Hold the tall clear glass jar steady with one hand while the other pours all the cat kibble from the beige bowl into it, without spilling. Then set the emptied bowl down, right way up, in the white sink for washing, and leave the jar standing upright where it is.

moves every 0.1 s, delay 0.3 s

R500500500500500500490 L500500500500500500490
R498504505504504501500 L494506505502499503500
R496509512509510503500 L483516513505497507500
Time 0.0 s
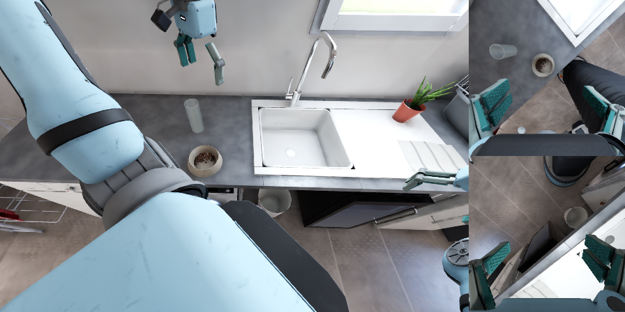C557 R633607283500600500432500573120e591568244 L479558354500600500568500427120e433500316

R494512518513515505500 L474525522508496511500
R493513521515517507500 L469532530512495514500
R492511521515518509500 L468534535516494514500
R491509521516518510500 L470533538520493513500
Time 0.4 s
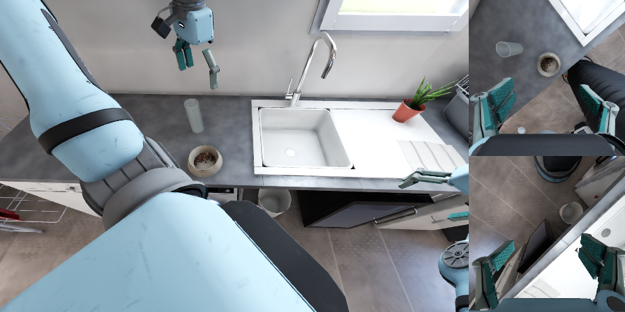C556 R631610288497599512443489581110e591572243 L473564359491599506570511430110e430505320

R491506519515517510500 L476530537523493512500
R491504517515518512500 L482526535525493509500
R491502515514517514500 L489520531526493505500
R490500514513516515500 L495516528527494503500
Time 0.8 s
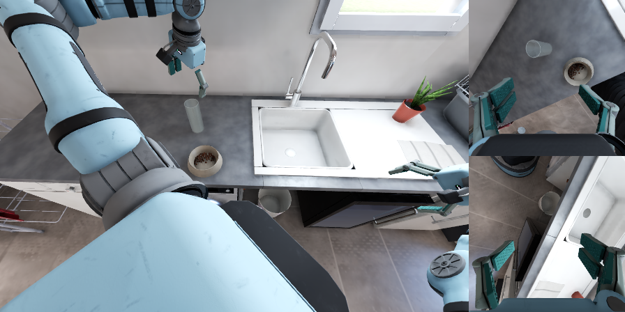C557 R628614296490594532466467588110e591577240 L461578373474593526572537442110e426518326

R489498514513516516500 L499513524527494500500
R489496513512515516500e499511493 L502508519526494496500e496549503
R489495511512515517500e497516488 L504505515526493494500e498535501
R489493509512514519500 L505502512526494492500e500527499
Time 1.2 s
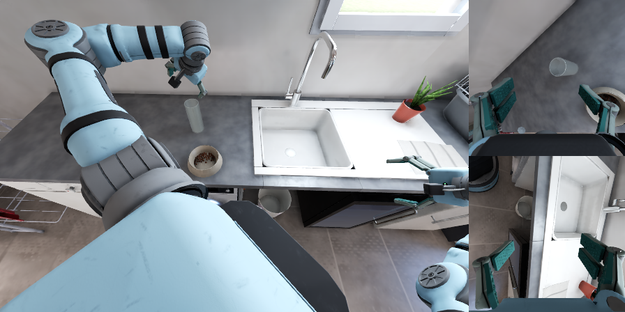C557 R624614303483583553497446584110e590584236 L457586387464576554574559467110e423536331

R489493507511513520500 L506500507524494491500e498535496
R490490506510512520500 L506495504524494489500e500540495
R490489504509511520500 L505494500523494488500
R490487504509511522500 L503493497523493488500
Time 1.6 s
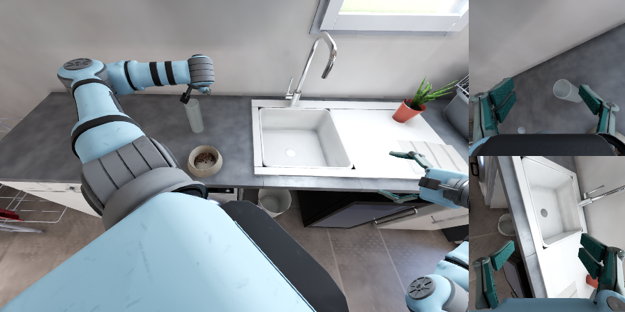C557 R618611308476565572535437569110e588592230 L459588393465553577583555500110e422556331

R490487502509510523500 L501493494523493487500
R490487501508508523500 L500491492522493486500
R490486499508507522500 L498490490520493487500
R491485498508507523500 L497491489519493488500
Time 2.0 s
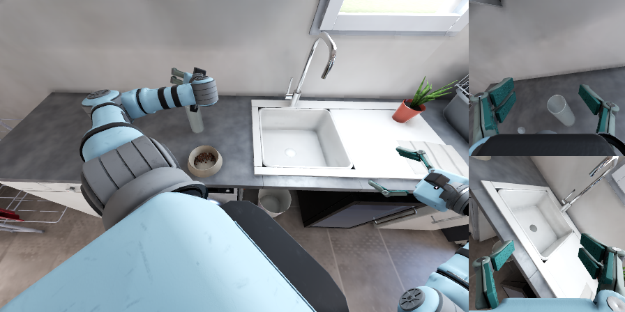C557 R614606310472547584565445553110e586597225 L460585392464532588591534525110e423572328

R492485497507506524500 L496492489516494489500
R492484496507505525500 L496493490513495491500
R493485495506504523500 L497496493508497495500
R493486494505503522500
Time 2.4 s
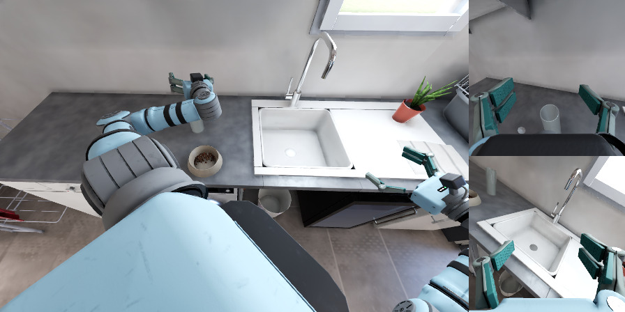C557 R610599309469527591586467539110e584602221 L459582388460515590592507539110e424582324

R494488494505502518500 L499499499502499500500
R496490495504501515500
R498494497503500510500 L500500500500500500500
hold
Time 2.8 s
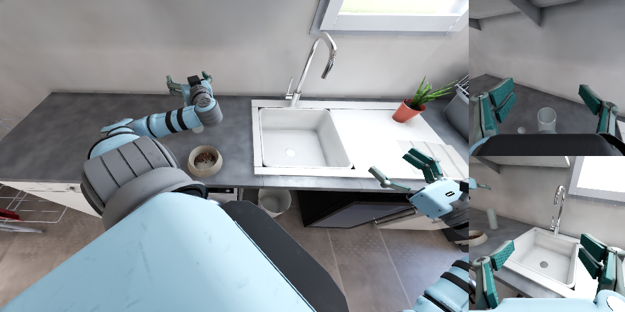C557 R607593307468510594594492533110e582605216 L459581386458511590591500542110e425585322

hold
R500499500
R500501500 L500501500
R500505500e500506500 L500505500e499505500
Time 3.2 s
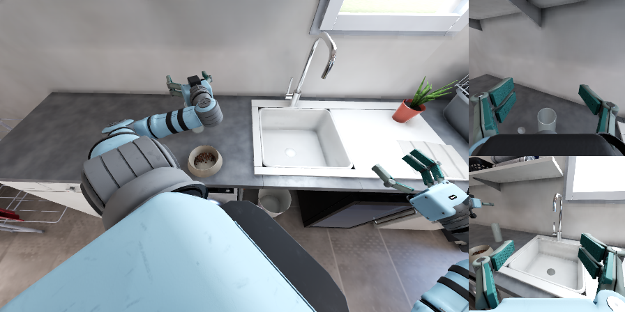C557 R607592306468505594595500532110e581606215 L459581386458511590591500542110e425585322

R500511500e500513500 L500511500e499511501
R500518500e500519500 L500518500e499518501
R500522500e500522500 L500522500e500522499
R500525500e499522499 L500525500e501525497
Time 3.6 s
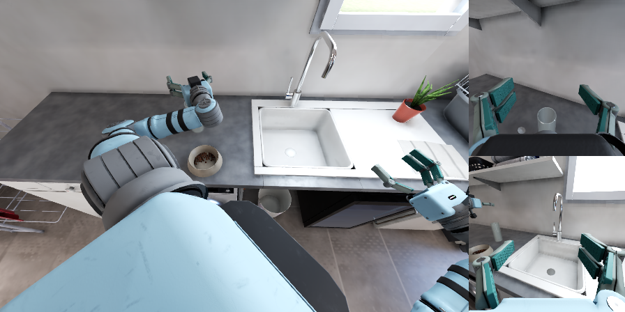C557 R607592306467505594595500533110e581606215 L459581386458511590591500542110e425585322

R500523500e499521500 L500522500e501523498
R500520500e500520500 L500520499e500521500
R500519499e500521500 L500520499e500520500
R500519499e500520500 L500520500e500520500
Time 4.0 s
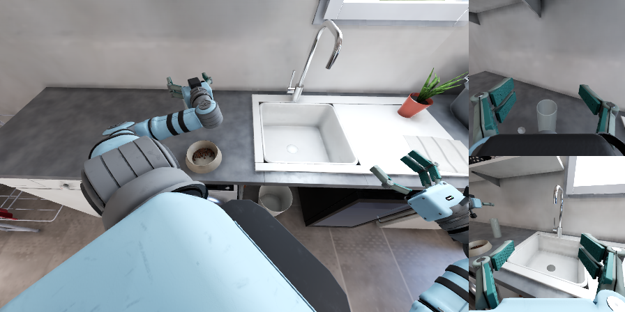C557 R607594306467505594595500533110e581606215 L458582386458510590591500542110e425587321

R500519500e500520500 L500519500e500519501
R500520500e500520500 L500519500e500520501
R500521500e500521500 L500521500e500521500
R500520500e500520500 L500520500e500521500
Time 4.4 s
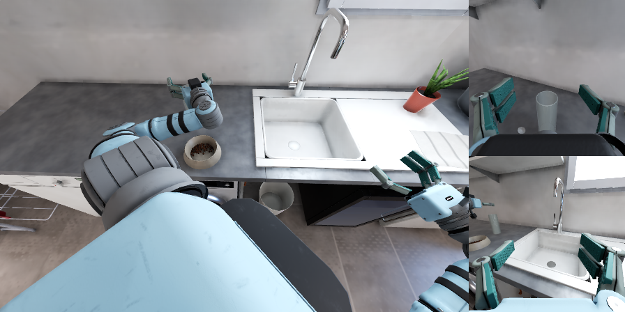C557 R607593306467505594595500533110e581606215 L459582386458511590591500542110e425587321

R500518500e501519500 L500518500e500519501
R500519500e500520500 L500519500e500520500
R500519500e500520500 L500519499e500519500
R500519499e500520500 L500519499e500519500
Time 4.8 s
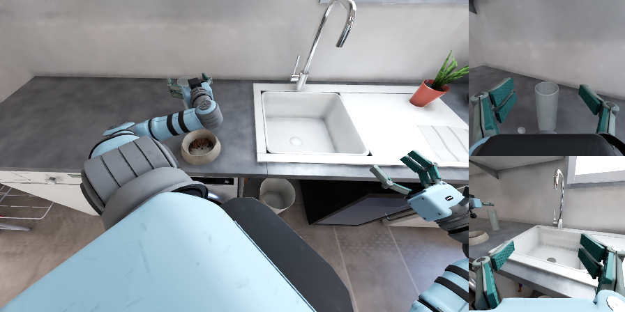C557 R607593306467505594595500533110e581606215 L459582386458511590591500542110e425587321

R500519499e500520500 L500519500e500519500
R500519500e500519500 L500519500e500519500
R500517500e501519501 L500517500e500517501
R500512500e502518501 L500512500e499513504
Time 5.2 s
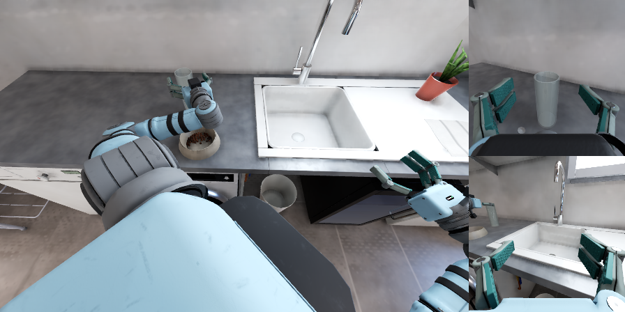C557 R607593306467505594595500533110e581606215 L459582386458511590591500542110e425587321

R500507500e501511501 L500507500e499507503
hold
hold
hold
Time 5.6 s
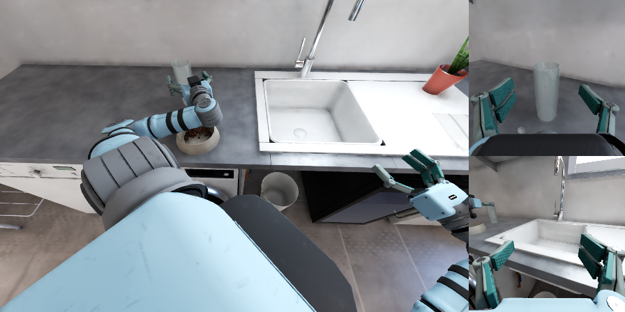C557 R607591306468505594595500533110e581606215 L459580386458511590591500542110e425585322

hold
hold
L495500510
L490500520
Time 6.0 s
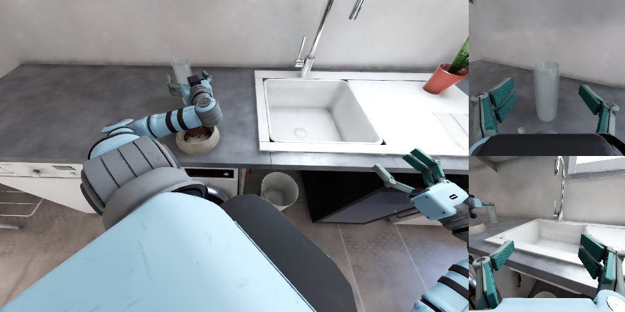C557 R607591306467505594595500533110e581606215 L459580386458511590591500542110e425585322

L487501525
L487501525
L489501524
L491501521
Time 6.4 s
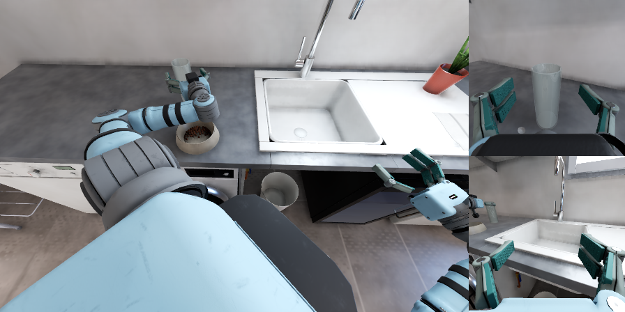C557 R607591306467505594595500533110e581606215 L455581394458510590591500542110e422575325

L493502516
L495502512
L497500507
hold
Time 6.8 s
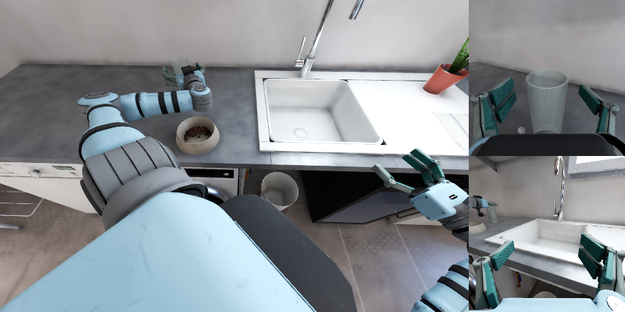C557 R607592306467505594595500533110e581606215 L451581403458510590590500543110e420568327

hold
hold
L500500500500500500460
L500500500500500500460
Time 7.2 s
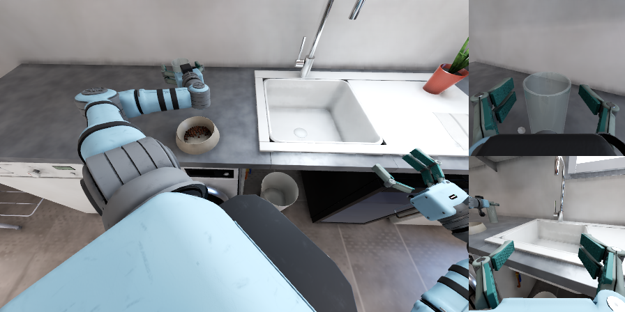C557 R607592306467505594595500533110e581606215 L450581405458511590591500542110e420566328

L500500500500500500460
L500500499500500500460
L500500499500500500460
L500500500500500500490
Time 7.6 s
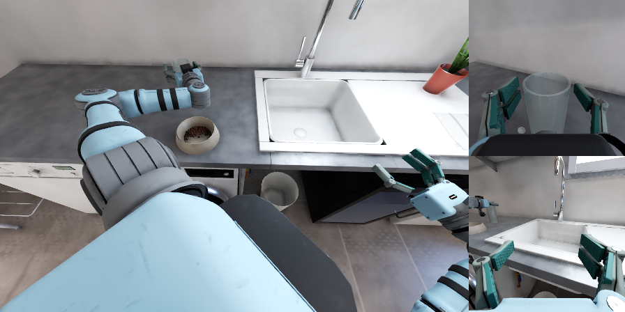C557 R607592306467505594595500533110e581606215 L450581405458511590591500542077e420566328

L500500500500500500490
L500500500500500500490
hold
hold
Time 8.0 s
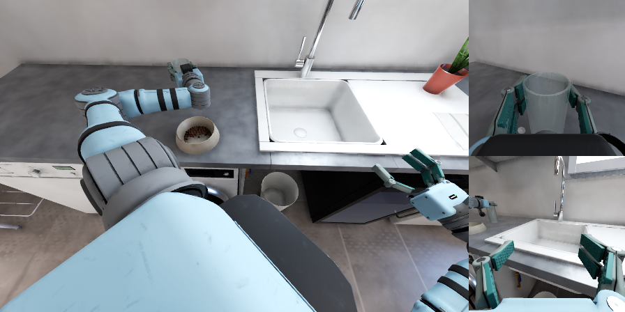C557 R607592306467505594595500533110e581606215 L450581405458511590591500542063e420566328

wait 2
L509494501500502500500
L521487503500505500500
L535481503501510500500
L546478503502515500500
L554477501502518500500
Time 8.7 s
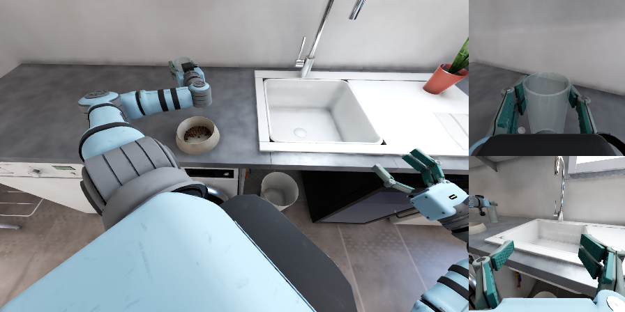C557 R607592306467505594595500533110e581606215 L454579406461512591592500540063e423571327

L557477499502521500500
L556477498502522500500
L554478496502523500500
L550480494501524500500
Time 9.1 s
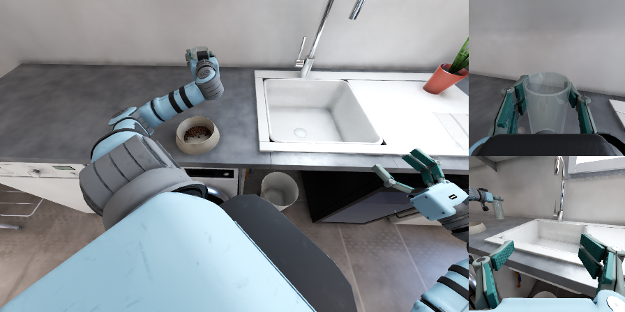C557 R607592306468505594595500532110e581606215 L473571406480512597598500521063e430581328

L546481492501524500500
L543482491501524500500
L541483490500524500500
L541484489500524500500
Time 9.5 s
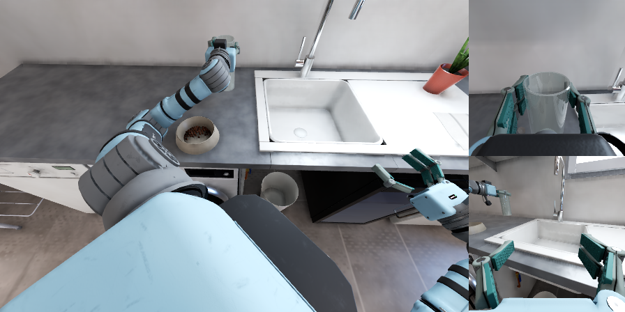C557 R607592306468505594595500533110e581606215 L497561404516511598599500484063e438585331

L539484488501523500500
L537485487501523500500
L536486486500524500500
L534487485500523499500
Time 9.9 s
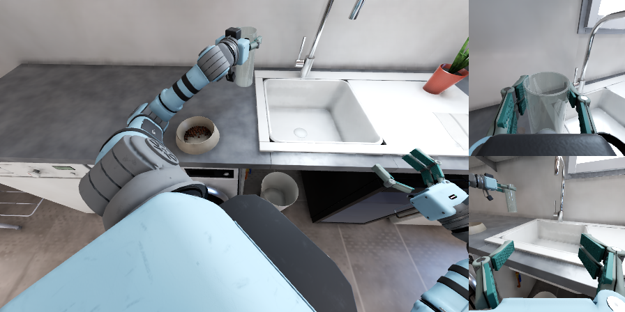C557 R607592306468505594595500533110e581606215 L513555401544511589590500456063e439582333

L534487484500523499500
L534489484500523500500
L534491483500522500500
L534493481500522499500
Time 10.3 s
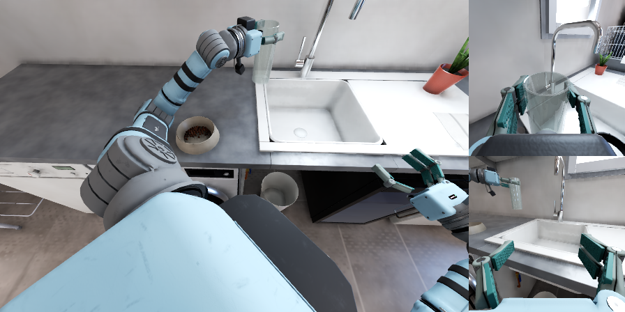C557 R607592306468505594595500532110e581606215 L531549394574511566567500425063e446581336

L536494479500523499500
L536497478500522500500
L538500475500522500500
L539505473500522500500
